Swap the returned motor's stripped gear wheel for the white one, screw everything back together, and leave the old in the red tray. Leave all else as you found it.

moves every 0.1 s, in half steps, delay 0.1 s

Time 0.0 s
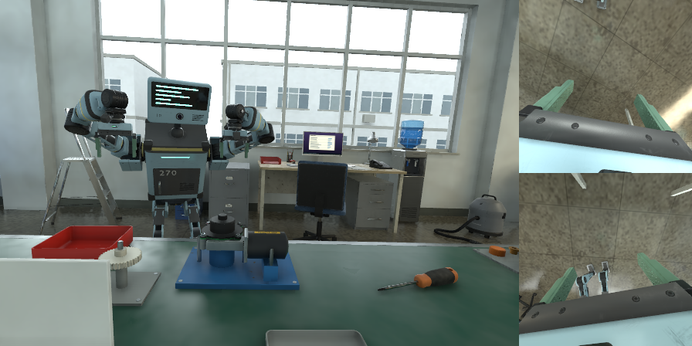C509 R364526504500600501406500466110e302492544 L472528565500600499594500533110e511496627

hold
R500494500e501504496 L500494500e502506494
R499482502e503510490 L499484502e504512486
R499468502e503504488 L499470502e503508482
R499456502e506492491 L500458500e499498481
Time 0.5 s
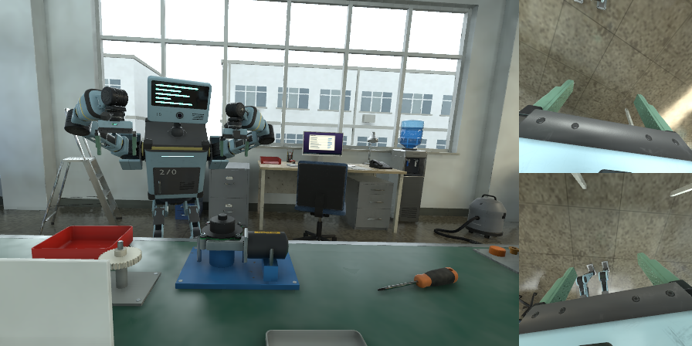C509 R364522504500600500406500466110e303493542 L472524565500600499594500533110e511498625

R500448500498500499500e512482493 L498448499e495488480
R500448500e514480495 L498448501e494480484
R500454500e511474499 L500454500e495470495
R500462500e508474500 L500460500e496464501
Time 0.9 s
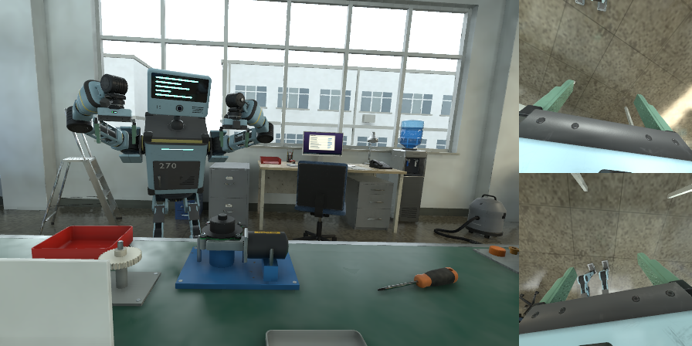C509 R364512504500600500406500466110e304490541 L472514565500600499594500533110e510495622

R500466500e508476500 L500464500e497464503
R502466501e508474500 L500466500e497466503
R500464500e506468502 L500466500e497466503
R500464500e503464503 L500464500e497464503
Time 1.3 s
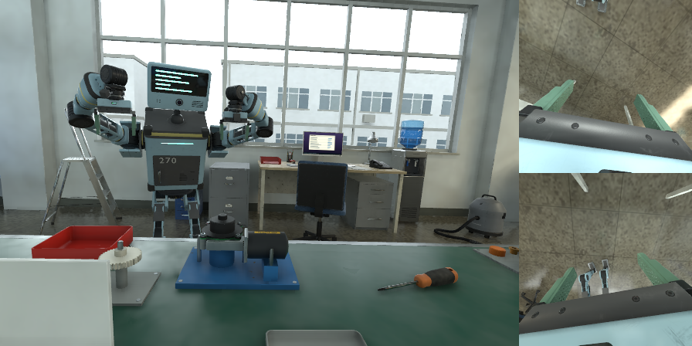C509 R364504504500600500406500466110e306484541 L472506565500600499594500533110e509487622

R500462500e505462505 L501462498e497462503
R501466498e505464503 L501466498e497464503
R501480498502500501500e501470502 L501478498e499470504
L501492498e501486502
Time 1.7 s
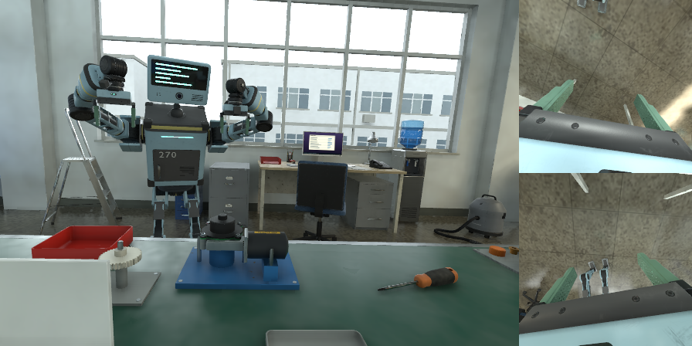C509 R364496504500600500406500466110e307476542 L472498565500600499594500533110e509479623

L502502501e501496502
hold
R500498500
hold
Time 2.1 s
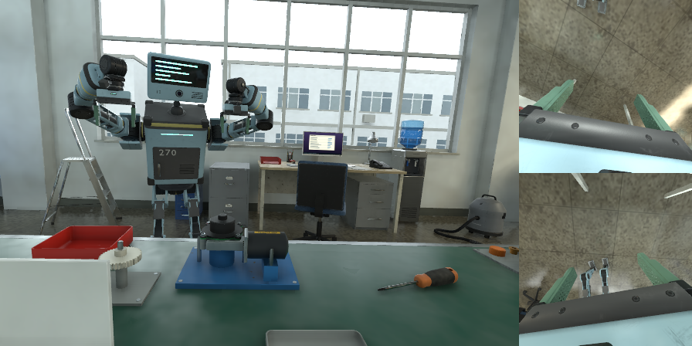C509 R364496504500600501406500466110e307474542 L472498565500600499594500533110e509477624

hold
B501501500
B502502499
B504504499
B506506499
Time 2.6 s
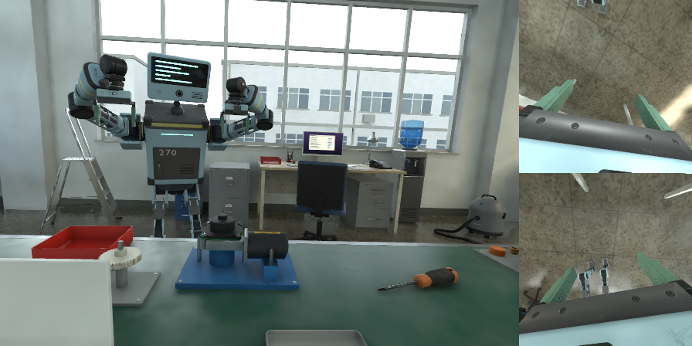C509 R365496503500600500406500466110e307474542 L472498565500600499594500533110e509477623

L501500498 B508508498
B509510498
B511512498
B512513497
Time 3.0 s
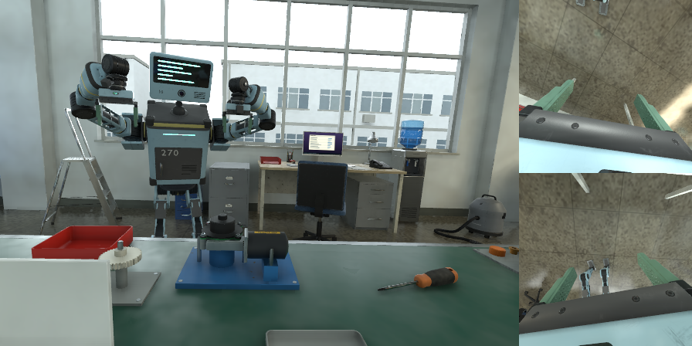C509 R369496501500600500406500467110e312474540 L477498562500600499595500533110e515477620

B514515496
B515516496
B517518496
B519519496
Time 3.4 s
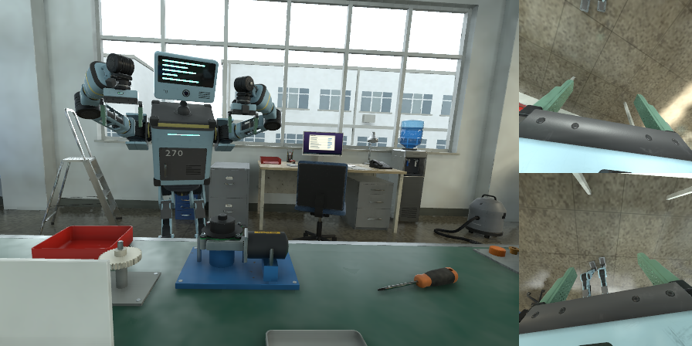C509 R375496498500600500405500468110e320474537 L484498557500600499595500531110e523477614

B520521496
B521522495
B523524494
B524526494
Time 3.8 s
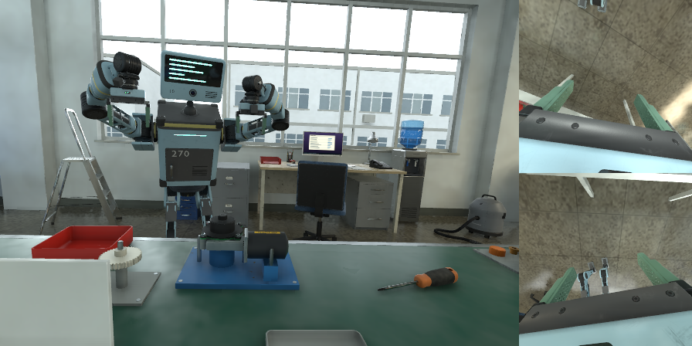C509 R385496492500600500405500469110e330474532 L494498550500600499595500530110e535477606

B525527494
B526528494
B528529494
B529530493
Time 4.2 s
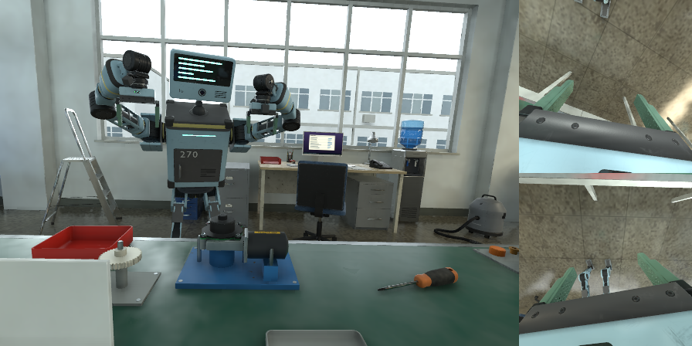C509 R395496486500600500404500471110e340474528 L506498542500600499596500529110e545477599

B530531493
B531533493
B532534492
B533534492
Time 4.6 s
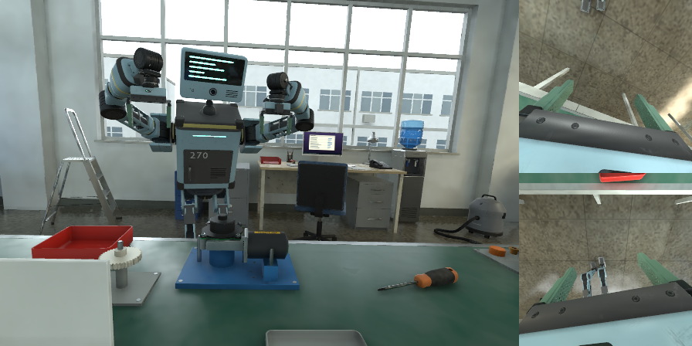C509 R409496478500600500404500473110e354474521 L520498532500600499596500527110e561477587

B534535492
B535537492
B536537492
B536538492
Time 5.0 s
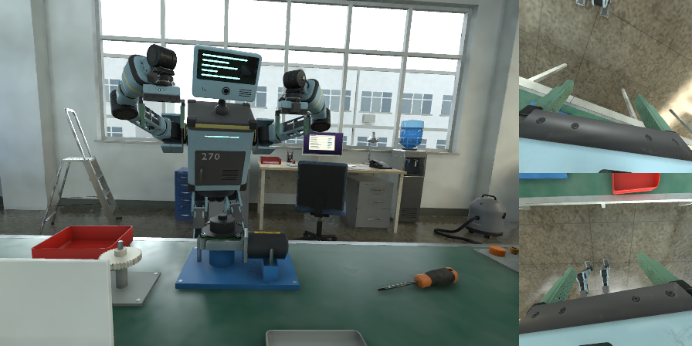C509 R426496467500600500403500475110e375474510 L539498517500600499597500524110e584477570

B536538491
B537539491
B538539491
B538539491
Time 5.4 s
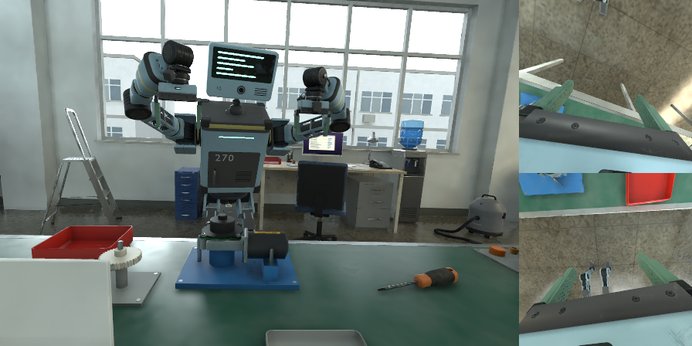C509 R440496458500600500403500478110e388474503 L554498505500600499598500522110e598477559

B538540491
B538541491
B538540491
B539540491
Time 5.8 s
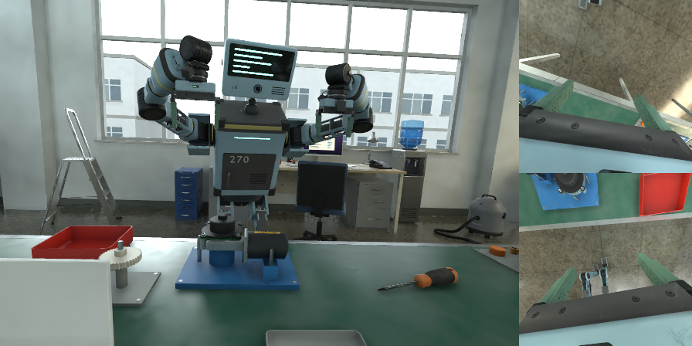C509 R457496446500600500402500480110e406474492 L572498490500600499598500519110e617477543

B539540491
B539540491
B538540491
B538540491
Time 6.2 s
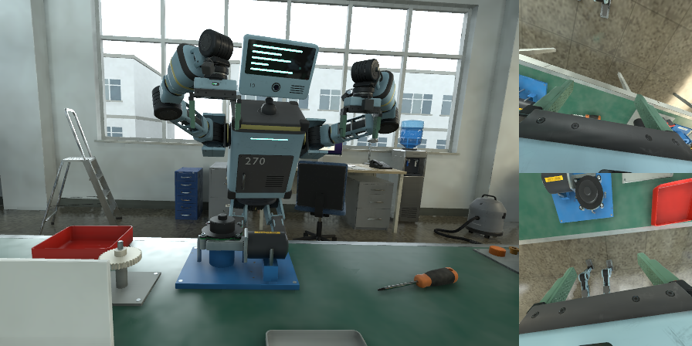C509 R473496433500600500401500483110e423474481 L590498474500600499599500516110e636477526

B538540491
B538540491
B537539491
B536538492
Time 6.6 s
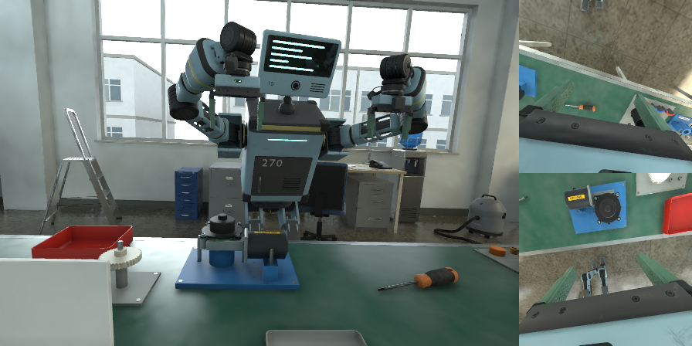C509 R489496420500600500401500486110e440474470 L607498458500600499599500513110e655477508

B536537492
B535537492
B534536492
B534535492
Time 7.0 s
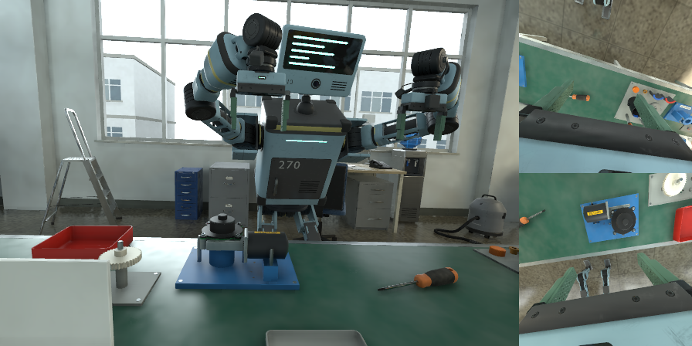C509 R504496408500600500401500488110e456474459 L622498443500600499599500511110e671477492

B533534492
B532533492
B531533493
B530532493
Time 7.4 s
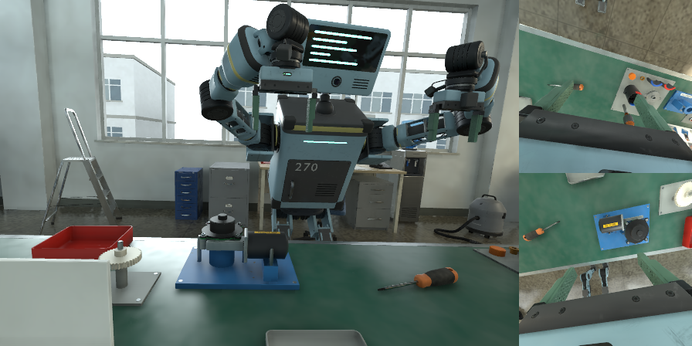C509 R517496396500600500400500491110e471474448 L636498428500600499600500508110e686477476

B529530493
B528529493
B526528494
B525526494
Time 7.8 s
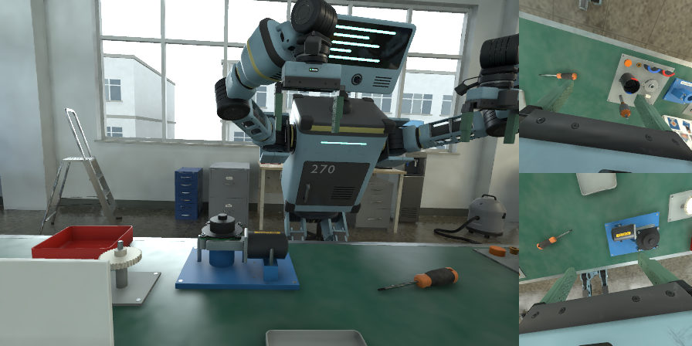C509 R528496385500600500400500493110e483474438 L648498415500600499600500506110e699477462

B524525495
B523524495
B521522495
B519521495
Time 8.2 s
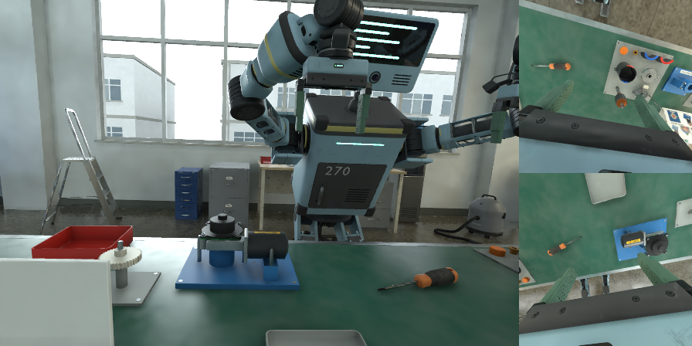C509 R538496376500600500400500494110e494474430 L658498404500600499600500505110e710477450

B518519496
B517518496
B515516496
B514514496
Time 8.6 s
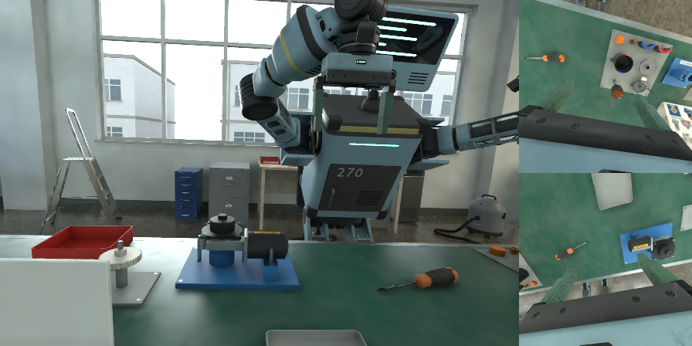C509 R545496369500600500400500496110e503474423 L666498395500600499600500503110e720477439

B512512497
B510511498
B509510498
B507508498
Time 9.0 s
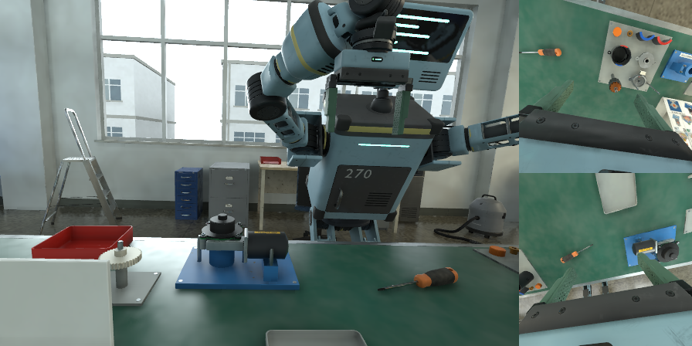C509 R549496364500600500400500497110e507474419 L670498389500600499600500502110e724477433

B506506499
B504504500
hold
hold
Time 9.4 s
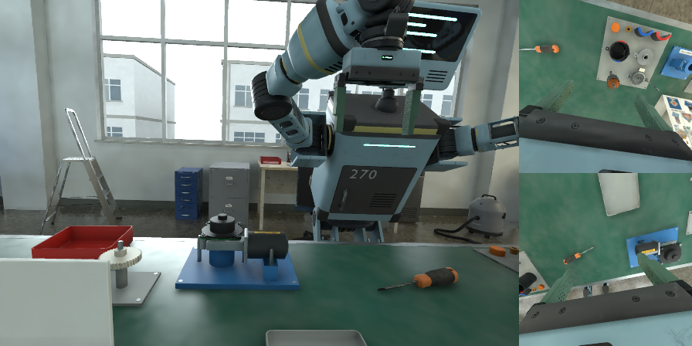C509 R552496362500600500400500497110e509474417 L673498387500600499600500502110e726477431

hold
R509512504500532500496e496482509 L482496504496530507494e504486509
R523526508500566500491e492462521 L466494503490560514486e509472521
R529532514501586498500e495450526 L457490507485580519500e510472523
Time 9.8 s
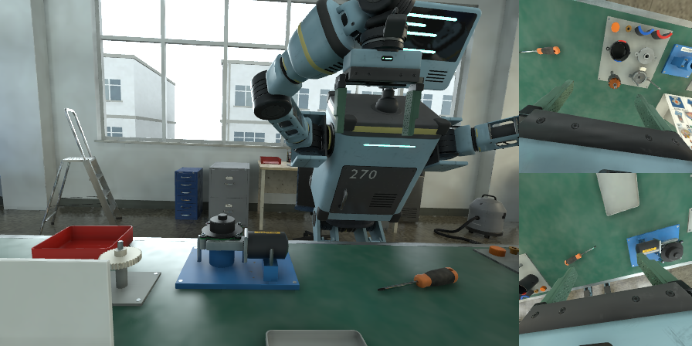C509 R552497363500600501400500507106e508473418 L671498387498600498600502493110e726476432

R531536516501598498495e500452525 L450486509480590520491e508492510
R531540515501604498500e502470515 L444486508476594519500e504510499
R532542513501604498494e503488505 L444490508473594518491e503520495
R534542513501604498500e504496501 L446488508467594514500e504522493
